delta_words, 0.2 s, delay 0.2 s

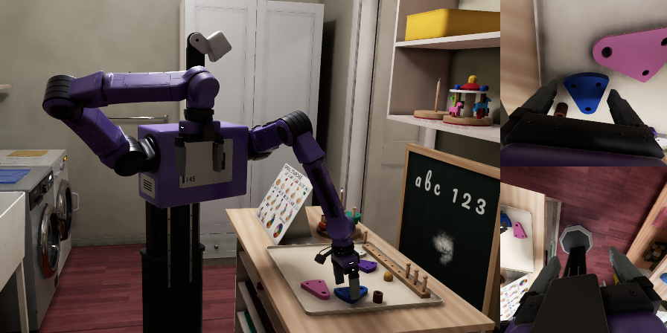R -121 246 1124, 0 100 0, -81 0 -59, 94. L 331 664 1333, 18 98 5, -27 0 96, 94. Base. Camera 1505, 1 21 98, 100 -3 0

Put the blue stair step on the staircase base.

R right 0 L down 22 away 1 tipaway 0 B500500500
